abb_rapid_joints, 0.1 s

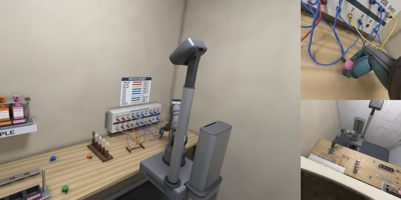R joints 43 51 -6 93 -93 -25 92, 477 -323 32, 13 23 -97, 86 -51 0, 16, tips 13 18 104, 12 56 105, 5 38 53. Torso joints 579. Base. Camera -483 806 777, 69 -68 -26, -68 -73 11
MoveAbsJ [42.7,50.9,-6.1,92.8,-92.6,-25.4,91.6], vmax, fine, tool0;
g_MoveTo 16.4;
Set_thumb [13.0,17.7,104.4];
Set_index [12.4,55.6,105.1];
Set_middle [5.3,37.7,53.0];
Set_torso [579.1];
Set_base [0.0,0.0,0.0];

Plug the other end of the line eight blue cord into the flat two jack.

MoveAbsJ [43.2,46.3,-3.4,102.0,-83.0,-23.2,80.5], vmax, fine, tool0;
g_MoveTo 1.3;
Set_thumb [12.9,28.0,102.6];
Set_index [13.5,46.5,102.8];
Set_middle [5.3,37.7,52.9];
